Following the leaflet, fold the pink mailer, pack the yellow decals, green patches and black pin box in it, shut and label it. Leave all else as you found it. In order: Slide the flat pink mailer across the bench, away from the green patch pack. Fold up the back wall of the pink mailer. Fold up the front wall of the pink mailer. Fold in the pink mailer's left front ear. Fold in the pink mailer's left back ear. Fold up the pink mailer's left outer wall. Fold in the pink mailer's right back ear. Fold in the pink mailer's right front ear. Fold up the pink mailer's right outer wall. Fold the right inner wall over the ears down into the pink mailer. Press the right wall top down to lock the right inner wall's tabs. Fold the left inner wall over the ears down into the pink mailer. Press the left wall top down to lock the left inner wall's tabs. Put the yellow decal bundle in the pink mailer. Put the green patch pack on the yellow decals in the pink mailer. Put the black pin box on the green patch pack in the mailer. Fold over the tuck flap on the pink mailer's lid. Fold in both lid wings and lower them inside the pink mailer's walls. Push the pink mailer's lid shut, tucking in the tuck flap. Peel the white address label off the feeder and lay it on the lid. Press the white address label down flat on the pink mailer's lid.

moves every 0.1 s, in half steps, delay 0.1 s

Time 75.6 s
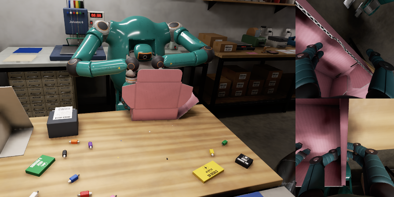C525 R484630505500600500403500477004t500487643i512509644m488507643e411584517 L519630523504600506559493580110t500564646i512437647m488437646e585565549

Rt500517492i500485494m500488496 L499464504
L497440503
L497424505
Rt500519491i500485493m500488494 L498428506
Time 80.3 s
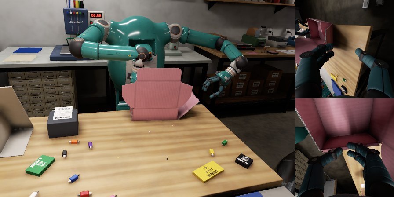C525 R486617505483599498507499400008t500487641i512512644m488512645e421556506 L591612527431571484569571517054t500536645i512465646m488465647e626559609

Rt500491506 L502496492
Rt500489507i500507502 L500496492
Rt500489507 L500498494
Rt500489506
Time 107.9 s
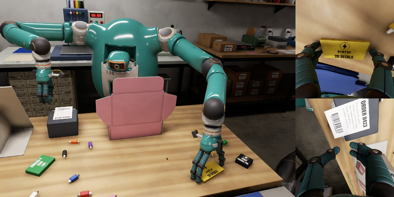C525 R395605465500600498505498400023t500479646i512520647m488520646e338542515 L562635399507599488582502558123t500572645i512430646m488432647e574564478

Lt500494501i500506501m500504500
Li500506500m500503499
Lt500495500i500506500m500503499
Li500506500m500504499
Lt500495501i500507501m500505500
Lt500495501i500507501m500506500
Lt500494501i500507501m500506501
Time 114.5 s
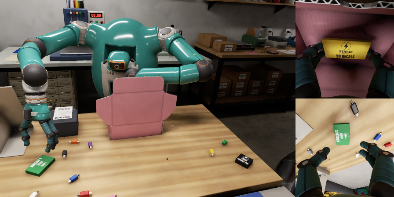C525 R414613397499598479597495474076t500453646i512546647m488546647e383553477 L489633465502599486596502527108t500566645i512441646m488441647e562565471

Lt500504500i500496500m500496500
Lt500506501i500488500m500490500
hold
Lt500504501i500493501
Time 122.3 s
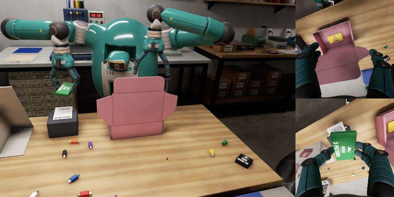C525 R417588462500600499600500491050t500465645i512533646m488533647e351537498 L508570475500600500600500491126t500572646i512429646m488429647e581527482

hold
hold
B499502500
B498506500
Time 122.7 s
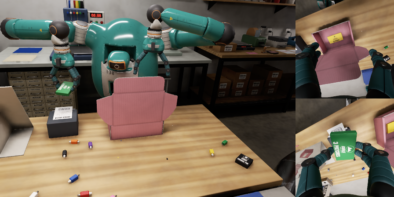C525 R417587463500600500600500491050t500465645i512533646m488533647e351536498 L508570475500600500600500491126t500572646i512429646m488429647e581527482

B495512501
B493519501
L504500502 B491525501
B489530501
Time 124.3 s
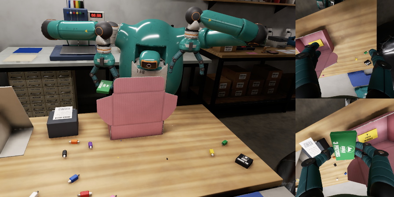C525 R457587474500600500600500492050t500465645i512533646m488533647e390536508 L548570486500600500600500492126t500572646i512429646m488429647e620527494

hold
hold
hold
R524514496496494498500 L512510481498494500500t500499500i500501500m500501500
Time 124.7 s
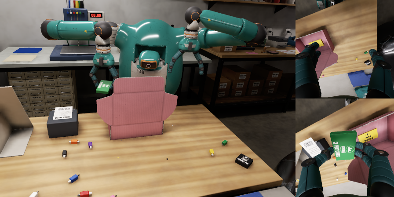C525 R456587474500600500600500492050t500465645i512533646m488533647e390536508 L548570486500600500600500492126t500572646i512429646m488429647e620527494

R549532492492486497500 L525524462498486500500t500495501i500504501m500504501
R575548490488478497500 L542536444498480500500t500495500i500505500m500505500
R589554487484474495500 L552542431496478500500i500505500
R595556486483472493500 L558546427494476499500t500498499i500504499m500503499
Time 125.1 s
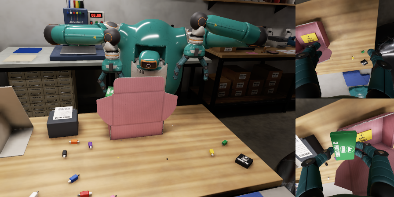C525 R468595472502600493600498504050t500465645i512533646m488533647e395541502 L554575477500600499600500503117t500568646i512433647m488433647e623530497

R591558486483474493500 L556546427494474499500t500498500i500504500m500504500
R581564487486476495500 L554546427494474499500t500497500i500505500m500504500
R567570486488480495500 L556546427494476499500t500497500i500505500m500505500
R541574489492488497500 L556544427494476500500t500497500i500505500m500504500
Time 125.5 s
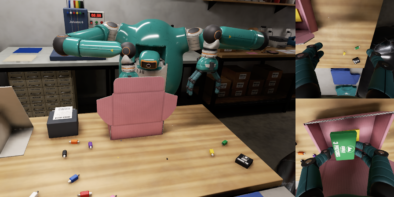C525 R487608469508598483597496523050t500465645i512533646m488533647e408550494 L566585461501600495598500522109t500565646i512438647m488438647e628535501

R515578491 L556544429494476500500t500493500i500505500m500504500
R503574492 L554544427494476499500t500497500i500505500m500505500
R501564494 L554546427494474499500t500494500i500505500
R500546496 L554546427494474499500t500498500i500504500m500505500
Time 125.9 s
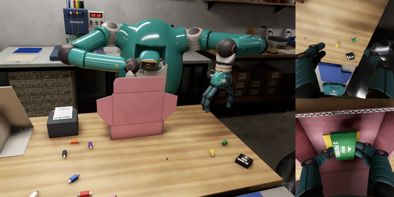C525 R491624466510598481596495526050t500465645i512533646m488533647e412561492 L578595445503600492592501540098t500559646i512444647m488443647e630540502

R498532500t500507499i500495499m500494499e500510502 L556546429494476500500t500494500i500505500m500505500
R500516502t500502500i500498500m500498500 L554544429494476500500t500498500i500504500m500505500e487518483
Rt500499500i500501500m500501500 L556546429494474499500t500494500i500505500m500505500e480518480
Rt500498500i500502500m500502500 L552544427494476499500t500498500i500505500m500505500
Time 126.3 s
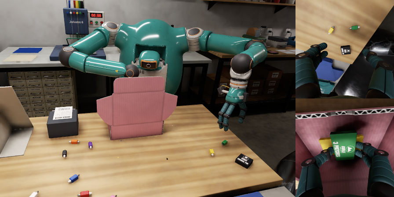C525 R491630466510598481596495526051t500465645i512533647m488533647e413564493 L590605429504599490583502556089t500555646i512449646m488449647e628544499

Rt500497500i500503500m500503500 L550542432494478499500t500493500i500505500m500505500
Rt500496500i500504500m500504500 L538534449496482498500t500497500i500505500m500505500
Rt500490500i500510500m500509500 L525520466498488498500t500497500i500503500m500504500
Rt500488500i500511500 L512508481498494500500t500498500
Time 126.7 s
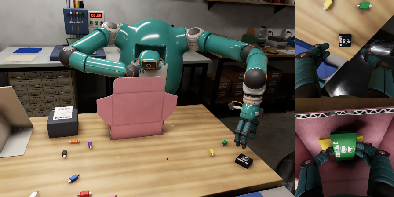C525 R491630466510598481596495526056t500463645i512536646m488537647e413563493 L600613417507599488573503568078t500550646i512455646m488454647e622549494

Rt500488500i500511500 Lt500497500
Rt500491500i500503500 Lt500496500
Rt500494500i500499500 Lt500498500i500503500m500503500
Lt500498500i500501500m500501500
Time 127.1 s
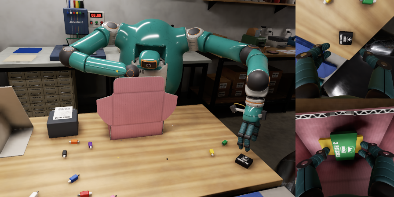C525 R491630466510598481596495526075t500452645i512546647m488543647e413564493 L600614415507599487572504569073t500546646i512456646m488456647e621550493

Rt500498500i500498500 Lt500498500i500503500m500502500
Rt500501501 Lt500499500i500499500m500499500
Rt500504501i500498500m500498500
Rt500508500i500495500m500495500
Rt500509500i500495500m500494500
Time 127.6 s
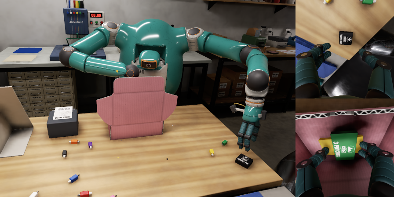C525 R491630466510598481596496526075t500452646i512544647m488543647e413563493 L600614415507599487572504569071t500545646i512457646m488457647e621550493

R500498500t500510500i500494500 L500504498
R500476502t500508500 L502520498
R500448502t500497500i500503500m500505500 L504542498
R498422502i500505500 L504560496
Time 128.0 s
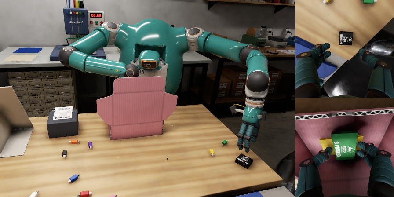C525 R491628466510598481596495526060t500461646i512539647m488538647e413563493 L601616415507599487572504569071t500545646i512456646m488456647e620551493

R490414503502502500500 L504572496500498500500
R466432507506510501500 L504564498
R439458513510518503500 L502550500
R417474517514524505500 L500534500
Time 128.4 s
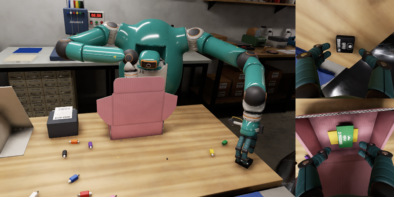C525 R488612467509598483597495523070t500456645i512543647m488543647e409553493 L601629414506599488571504570071t500545646i512456646m488456647e618558492

R405480518517526507500 L500524500
R401482518519528506500 L500512500
R405482516517528507500
R427488512514522505500
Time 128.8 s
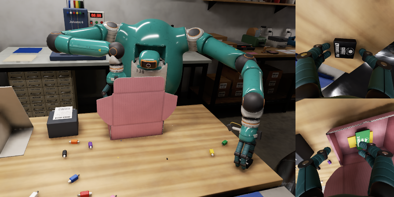C525 R471607471504600491600497507070t500455645i512543647m488543647e396548502 L601634414507599488571504570072t500545646i512456646m488456647e617561492

R451490508510514503500
R476494504
R492498501
hold
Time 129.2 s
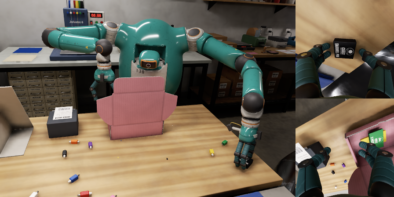C525 R457605474500600500600500492071t500455645i512543647m488543647e390546508 L602634414507599488571503570072t500545646i512456646m488456647e617561492

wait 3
R502500498
R502500498500502500500 Lt500500499
hold
R500498498500500500500
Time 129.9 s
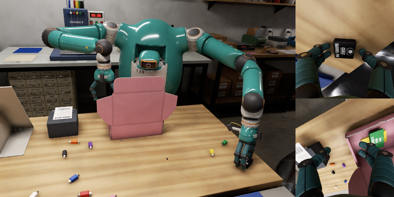C525 R456605473500600500600500492071t500455645i512543647m488543647e390546508 L602634414507599488571503570071t500545646i512456646m488456647e617561491

hold
R500500500 Lt500500501
hold
L498502500
Lt500494501i500505500m500505500
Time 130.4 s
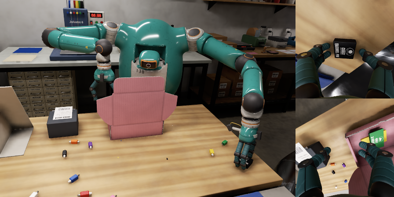C525 R456605473500600500600500492071t500455645i512543647m488543647e390546508 L602634414507599488571504570072t500545645i512456646m488456647e617561492

Lt500495500
Li500505500m500505500
Lt500495500i500505500m500505500
L498502498t500495500i500505500m500505500
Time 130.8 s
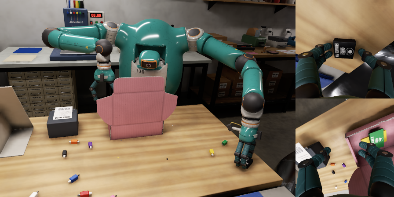C525 R457605473500600500600500492071t500455645i512543647m488543647e390546508 L602634414507599488571503570065t500543645i512461646m488461647e617561492

Lt500495500i500505500m500505500
Lt500495500i500505500m500505500
L498502500t500495500i500505500m500505500
Lt500495500i500505500m500505500
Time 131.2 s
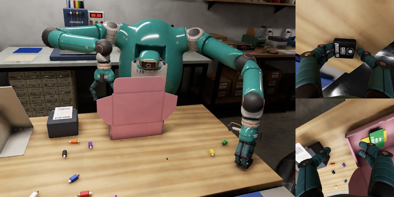C525 R456605473500600500600500492071t500455645i512543647m488543647e390546508 L602634414507599488571504570056t500540645i512466647m488467647e617561492

Lt500495500i500505500m500505500
Lt500495500i500505500m500505500
Lt500495500i500505500m500505500
Lt500499500i500505500m500505500
Lt500497500i500501500m500502500
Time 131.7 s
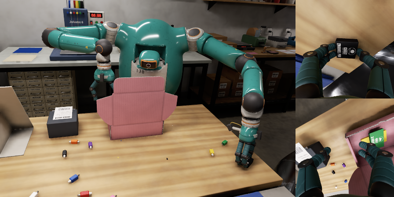C525 R456605473500600500600500492071t500455645i512543647m488543647e390546508 L602634414507599488571504570048t500537645i512471647m488472647e617561492

Lt500493499i500503499m500503499
Lt500489498i500505498m500505498
hold
Li500506498m500507498
Li500506499
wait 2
L498476500
L498450500e512468503
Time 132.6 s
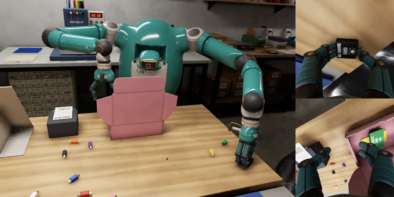C525 R457605473500600500600500492071t500455645i512543647m488543647e390546508 L602634414507599488571504570045t500536645i512473646m488473646e617561492

L500430498498500500500
L500434500
L500458500
L500486500
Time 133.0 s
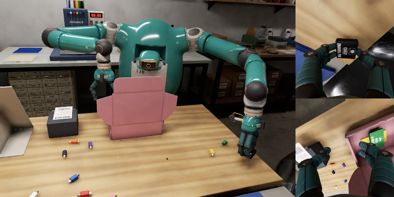C525 R456605473500600500600500492071t500455645i512543647m488543647e390546508 L601622414507599487571504570045t500536645i512473646m488473646e620554492

hold
hold
hold
B498497503
L500500500 B495491508
